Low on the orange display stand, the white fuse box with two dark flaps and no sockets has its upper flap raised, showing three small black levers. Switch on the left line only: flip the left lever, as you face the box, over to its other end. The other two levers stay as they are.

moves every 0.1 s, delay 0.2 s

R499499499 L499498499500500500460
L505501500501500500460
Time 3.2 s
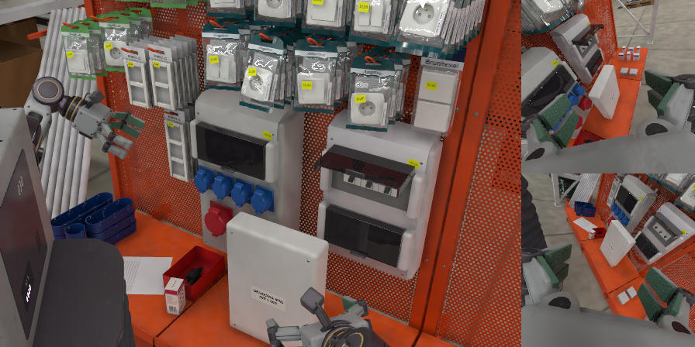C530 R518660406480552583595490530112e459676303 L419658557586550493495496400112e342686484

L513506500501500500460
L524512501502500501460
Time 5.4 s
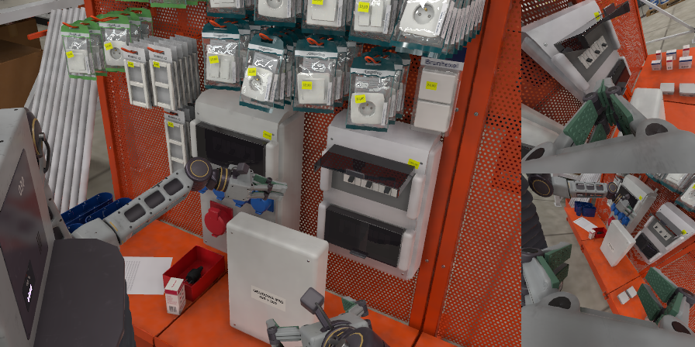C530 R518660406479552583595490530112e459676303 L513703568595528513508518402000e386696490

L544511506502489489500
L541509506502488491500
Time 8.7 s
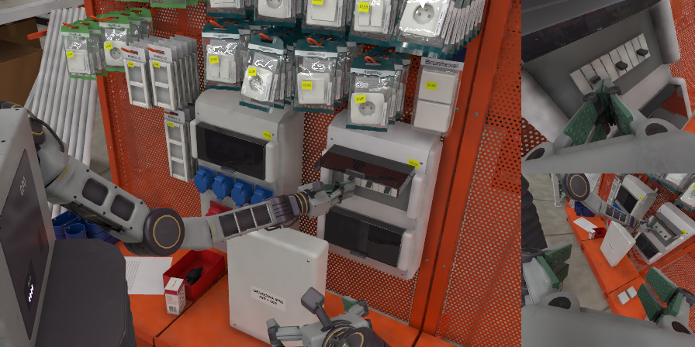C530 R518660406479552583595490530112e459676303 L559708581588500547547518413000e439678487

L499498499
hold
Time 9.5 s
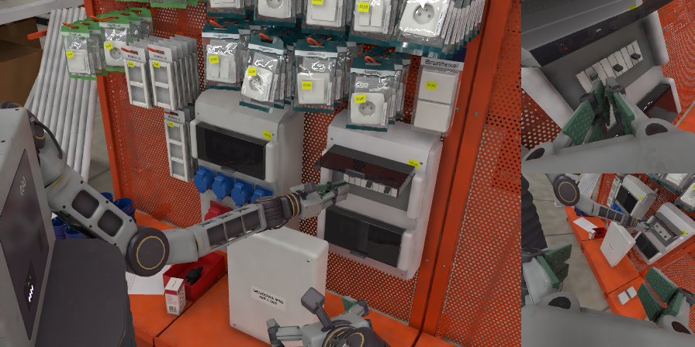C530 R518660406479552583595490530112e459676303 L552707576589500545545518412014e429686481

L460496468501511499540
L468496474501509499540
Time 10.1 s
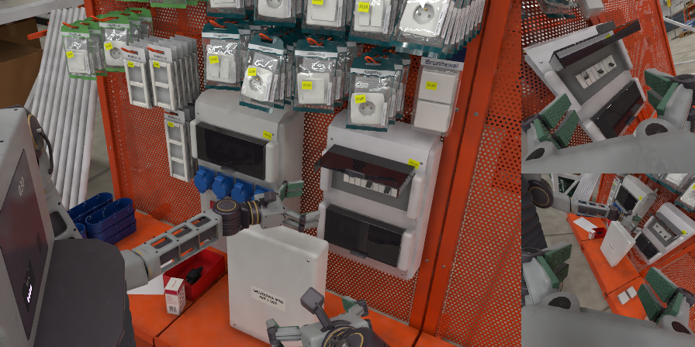C530 R518660406479552583595490530112e459676303 L530705557596500528528517405111e404697470

L499498500
hold
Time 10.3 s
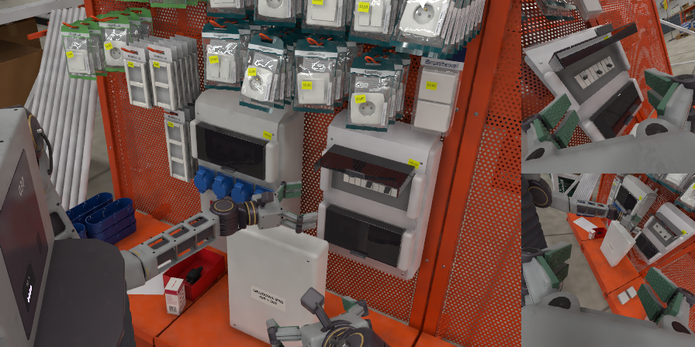C530 R518660406479552583595490530112e459676303 L530705557596500528528517405111e404697470

hold
hold
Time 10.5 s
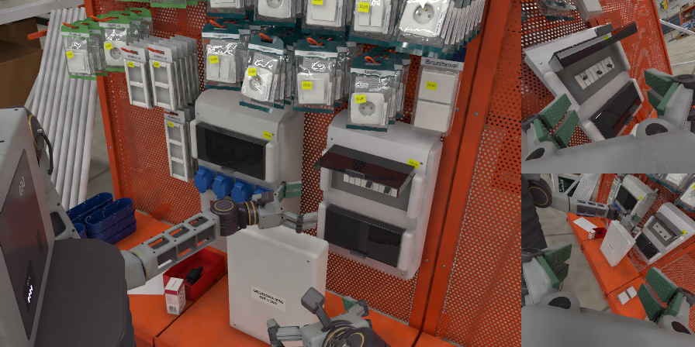C530 R518660406479552583595490530112e459676303 L530705557596500528527517405111e404697470

hold
hold
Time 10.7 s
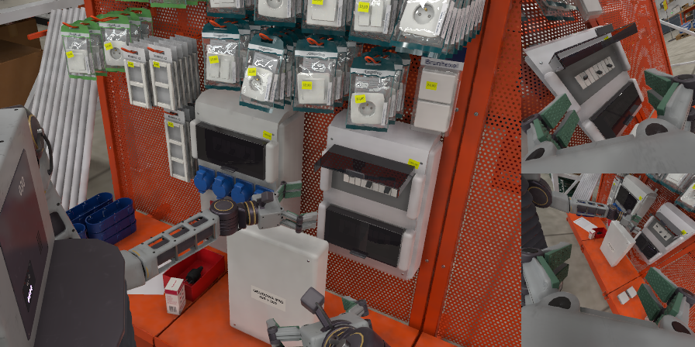C530 R518660406479552583595490530112e459676303 L529705558596500528527517405111e404697470

hold
hold
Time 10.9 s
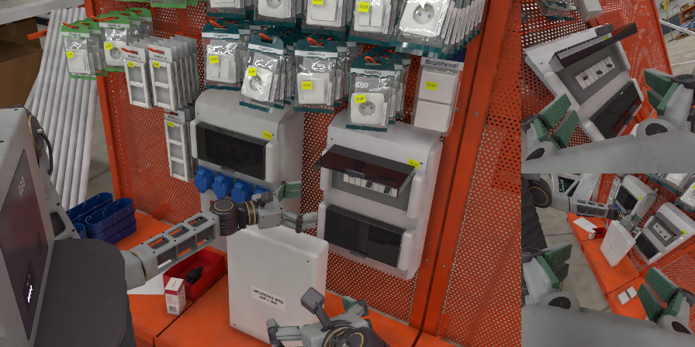C530 R518660406479552583595490530112e459676303 L529705558596500528527517405111e404697470

hold
hold
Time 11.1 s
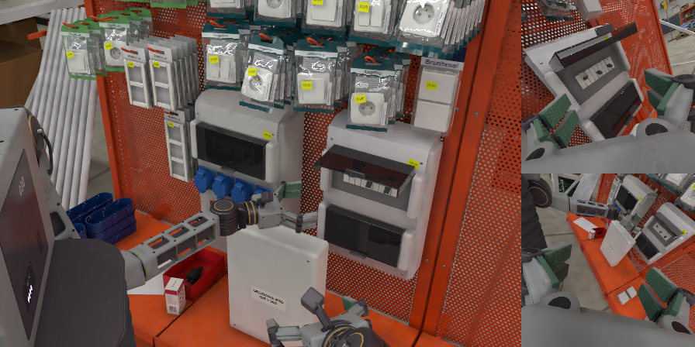C530 R518660406479552583595490530112e459676303 L529705558596500528527517405111e404697470

done
